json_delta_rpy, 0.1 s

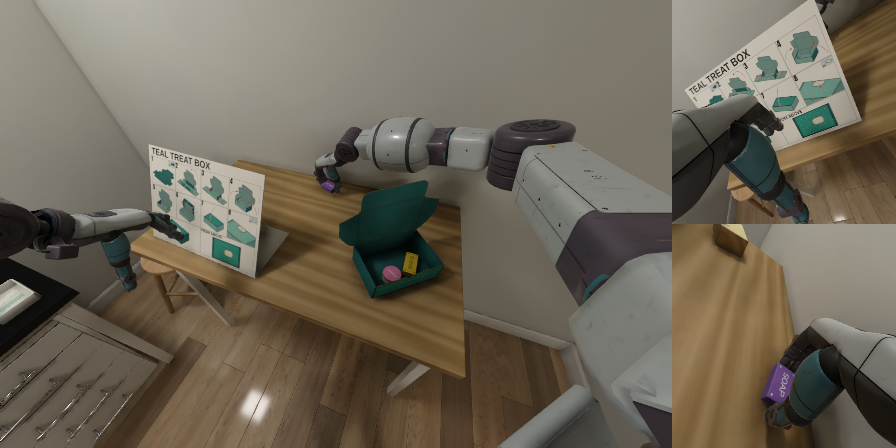R 927 -319 24, 8 -11 -99, 93 37 3, 67, tips 22 10 154, 30 98 155, 6 98 155. L 658 228 157, 0 1 -100, -82 57 1, 119, tips 21 14 152, 29 -128 154, 6 -131 154. Base. Head -24 46. Camera 206 -33 584, 64 -28 -72, -40 -91 0

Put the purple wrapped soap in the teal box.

{"right": {"grip": 0.50, "thumb": {"thumb_x": 0.0, "thumb_y": 1.5, "thumb_z": 0.0}, "index": {"index_x": 0.0, "index_y": -1.4, "index_z": 0.0}, "middle": {"middle_x": 0.0, "middle_y": -2.1, "middle_z": 0.0}}}
